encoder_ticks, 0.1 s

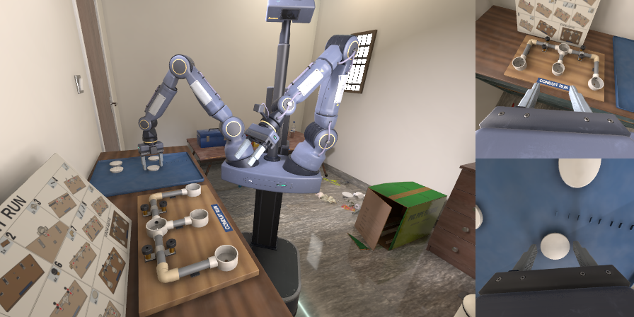R joints 65 21 -17 104 4 36 -134, 135 -596 25, 0 0 -100, -79 62 0, 73. L joints -68 20 -26 125 -34 8 30, 382 -76 223, 51 -47 -72, -67 -74 1, 60. Torso joints 533. Base. Camera 1032 40 478, -91 -19 -36, -22 97 4
2788,2288,1858,3233,2090,2454,524,73,1279,2273,1751,3468,1664,2135,2384,60,533,0,0,2048

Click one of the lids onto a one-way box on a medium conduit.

2788,2288,1858,3233,2090,2455,524,35,1279,2273,1751,3468,1664,2135,2384,60,533,0,0,2048
